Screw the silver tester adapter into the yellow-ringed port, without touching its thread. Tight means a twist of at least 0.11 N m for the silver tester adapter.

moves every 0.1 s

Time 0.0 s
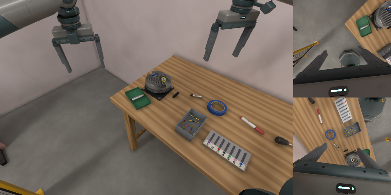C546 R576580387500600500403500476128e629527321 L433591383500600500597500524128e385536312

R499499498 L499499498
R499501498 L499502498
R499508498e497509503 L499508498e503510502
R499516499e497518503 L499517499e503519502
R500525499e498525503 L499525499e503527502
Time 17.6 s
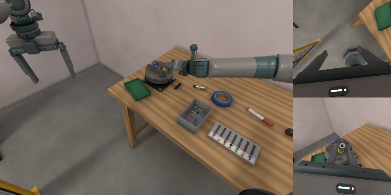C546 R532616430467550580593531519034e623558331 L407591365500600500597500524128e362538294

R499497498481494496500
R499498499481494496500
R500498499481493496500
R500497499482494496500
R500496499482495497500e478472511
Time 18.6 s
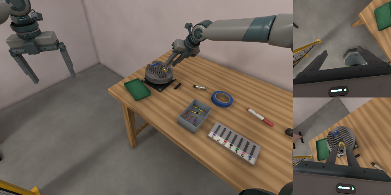C546 R532616430463586536593532520034e609536340 L407591365500600500597500524128e362538294

R499498497
hold
hold
hold
hold
R500500499501500500466
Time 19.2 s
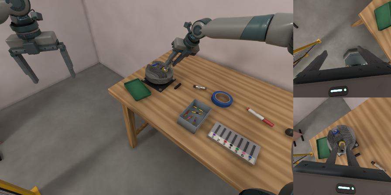C546 R532616430463587534593532519034e607537341 L407591365500600500597500524128e362538294

R500500499500503502500
R500499498493519508500e496497502
R500499498485536515500
R500499498480548519500e494493502
R499499498478553521500
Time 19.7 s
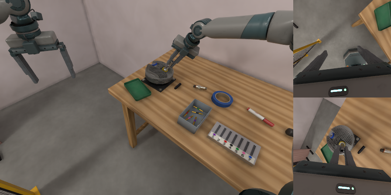C546 R532616430463586534587545481019e607535341 L407591365500600500597500524128e362538294

R499499498477554522500e493491502
R499499498477554522500
R499499498478554522500
R499499499478554522500e492491502
R499499499478553522500
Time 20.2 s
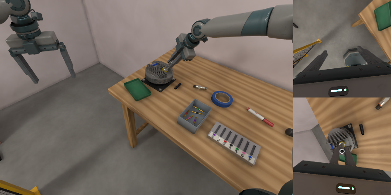C546 R532616430463587534514541410019e605530341 L407591365500600500597500524128e362538294

R499499499478554522500e489487502
R499499499478554522500
R499499499478554522500
R499499499478554522500e488488502
R500499499478554522500
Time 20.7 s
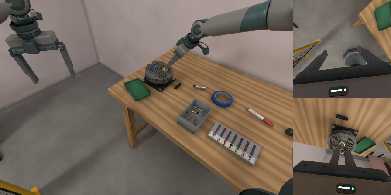C546 R532616430463587534438505422019e601524341 L407591365500600500597500524128e362537294

R500499499478553521500e491493502
R500499499479552521500e496499502
R500499499479551520500
R500499499479551520500e498504502
R500499499479551520500e501506501
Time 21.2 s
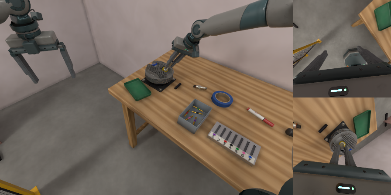C546 R532616430463587534407463495019e599521341 L407591365500600500597500524128e362538294

R500499499479552521500e502508502
R500499499479552521500
R500499499479551521500e498503502
R500499499479551520500e499505502
R500499499479551520500e500506502
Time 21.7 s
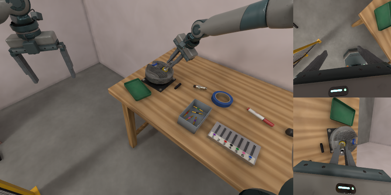C546 R532616430463587534458452577019e599522341 L407591365500600500597500524128e362538294

R500499499479552521500e499506503
R500499499479552521500e498503502
R500499499479552521500e498505503
R500499499478552521500
R500499499482545518500
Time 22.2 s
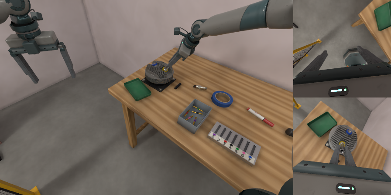C546 R532616430463587534542483589019e599522342 L407591365500600500597500524128e362538294

R500499499489528511500
hold
hold
hold
R500499499500500500500
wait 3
R500499499500500500510
hold
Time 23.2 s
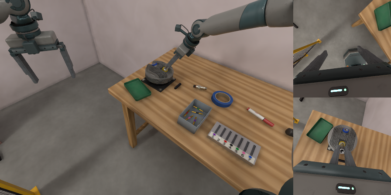C546 R532616430463587534557493582019e598521342 L407591365500600500597500524128e362538294

hold
hold
hold
hold
R500498498501499500500
R499498498507486495500e508515501
